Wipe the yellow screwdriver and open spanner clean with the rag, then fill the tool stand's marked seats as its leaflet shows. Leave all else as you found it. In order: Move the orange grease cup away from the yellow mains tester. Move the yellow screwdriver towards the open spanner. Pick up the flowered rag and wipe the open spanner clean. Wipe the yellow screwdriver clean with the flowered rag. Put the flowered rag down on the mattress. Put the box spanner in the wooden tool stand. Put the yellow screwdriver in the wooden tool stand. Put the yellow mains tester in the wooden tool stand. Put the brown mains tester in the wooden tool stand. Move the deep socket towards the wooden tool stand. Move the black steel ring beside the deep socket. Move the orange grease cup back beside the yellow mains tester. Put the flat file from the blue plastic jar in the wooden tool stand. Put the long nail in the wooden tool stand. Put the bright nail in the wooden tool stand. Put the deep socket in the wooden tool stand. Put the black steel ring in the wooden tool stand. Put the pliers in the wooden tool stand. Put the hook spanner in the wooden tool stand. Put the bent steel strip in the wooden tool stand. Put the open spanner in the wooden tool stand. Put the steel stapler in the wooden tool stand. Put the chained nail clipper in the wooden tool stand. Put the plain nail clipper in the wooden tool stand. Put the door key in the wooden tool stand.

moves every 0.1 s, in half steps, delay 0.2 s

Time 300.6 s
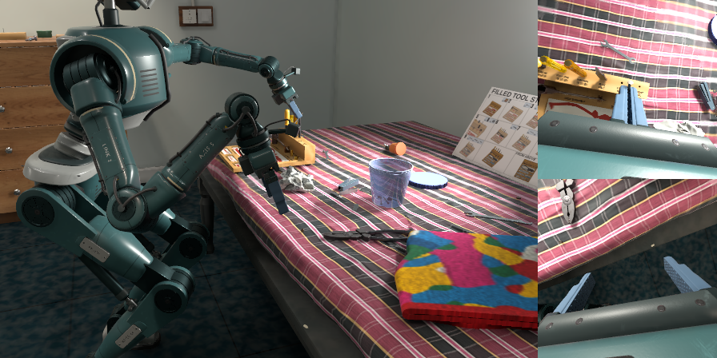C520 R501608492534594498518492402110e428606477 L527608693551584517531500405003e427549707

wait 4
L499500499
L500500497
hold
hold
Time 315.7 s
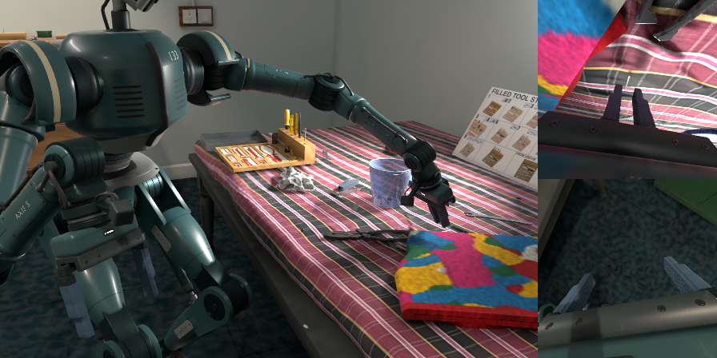C520 R445608394525594477451492413110e378606429 L611645540542589516464500593018e535563574

L500516502
hold
hold
hold
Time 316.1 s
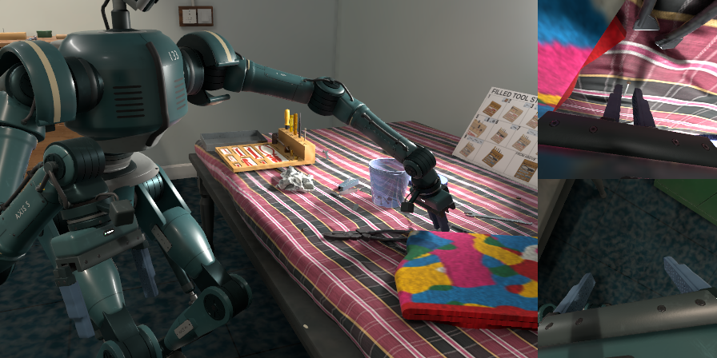C520 R445608394525594477451492413110e378606429 L611648540542589516464500593018e534565573

L500504500
L500508500
L500512500
L500512500
L500500500
hold
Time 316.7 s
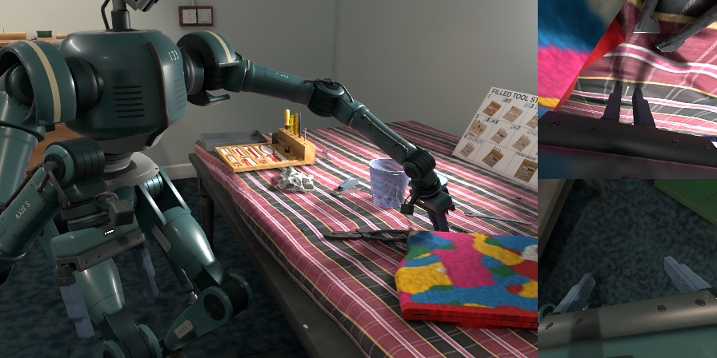C520 R444608394525594477451492413110e378606429 L611649540542589516464500593018e534566572

hold
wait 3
L500500502
L500502502500500500482
hold
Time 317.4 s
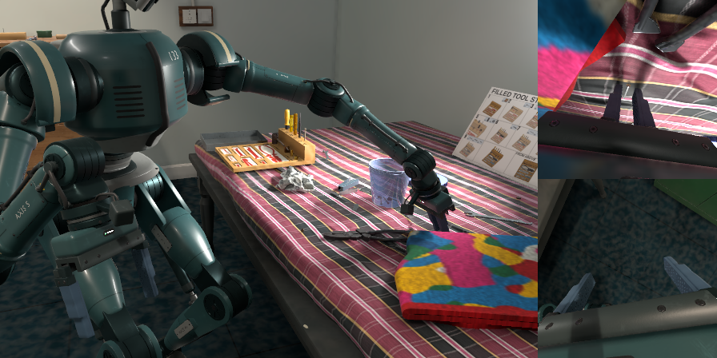C520 R445608394525594477451492413110e378606429 L611649540542589516464500593018e534566572

hold
hold
hold
hold
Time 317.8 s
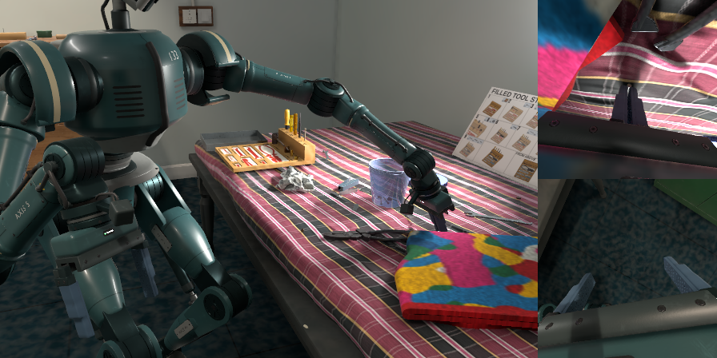C520 R445608394525594477451492413110e378606429 L611649541542589516464500593003e534566572

L498468498
L495436493498496500500
L482434484488482500500
L467456472480468501500
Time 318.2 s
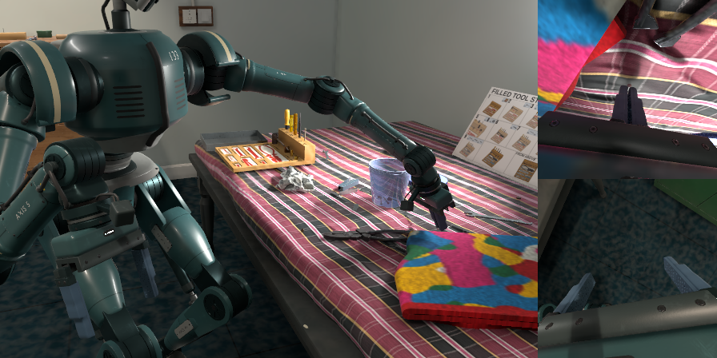C520 R445608394525594477451492413110e378606429 L611644540542589516464500593002e535565574

L456470464473456503500
L449476459469450502500
L447480457469450502500
L447482457469450502500
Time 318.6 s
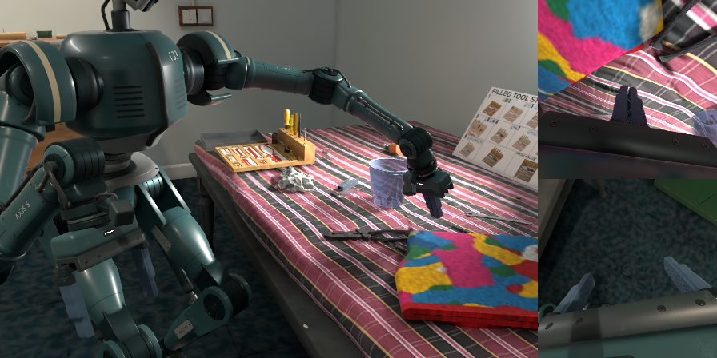C520 R445608394525594477451492413110e378606429 L601634532538592511437517576002e534559581

L447482455469450502500e498490512
L449480457467450502500
L449478457467450502500
L447480457469450502500
